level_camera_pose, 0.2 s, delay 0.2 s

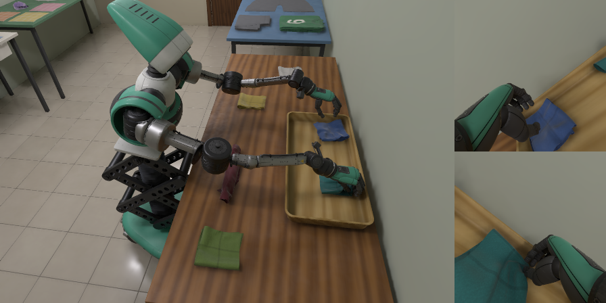R 431 869 761, 34 94 -4, 93 -34 -11, 5, tips 15 37 124, 21 57 125, 4 57 125, -13 57 122, -28 59 110. L 421 784 1120, 30 95 -7, -93 31 21, 36, tips 15 -21 124, 21 -72 125, 4 -72 125, -13 -73 122, -28 -75 109. Base. Camera 1680, -2 66 75, 100 3 0
R608717440534594496593466489005t500500500i500500500m500500500r500500500l500500500 L605696530530595493407531521036t500500500i500500500m500500500r500500500l500500500 B500500500

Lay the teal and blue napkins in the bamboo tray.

R608717440534594496593466489011t500497500i500503500m500503500r500504500l500504500
